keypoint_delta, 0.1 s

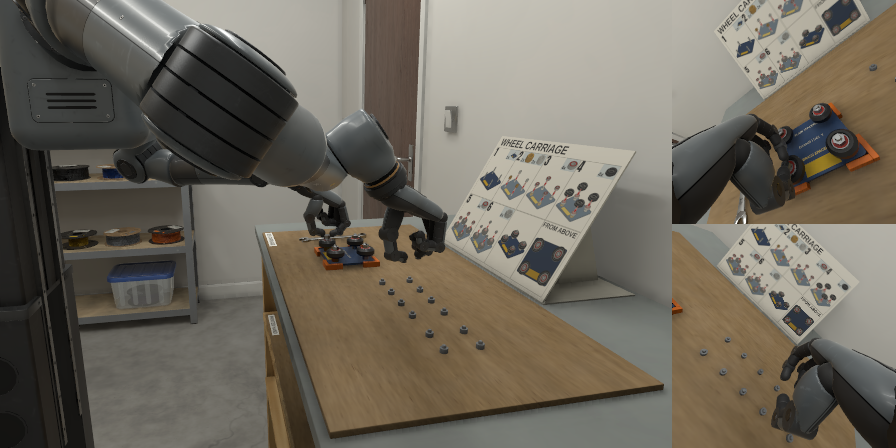R 122 244 764, 0 100 0, 93 0 38, 8, tips 17 29 108, 25 64 109, 6 43 75, -13 40 66. L -20 291 1095, -1 100 2, -93 0 -38, 1, tips 18 -33 107, 25 -57 109, 6 -44 71, -13 -41 63. Base. Camera 1243, 0 23 97, 100 0 0

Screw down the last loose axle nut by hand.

R501500500495501498504501501t499499500i499500500m500500500r500500500 L499501500507500508500500489t501497499i500504498m500500499r500499499 B500500500
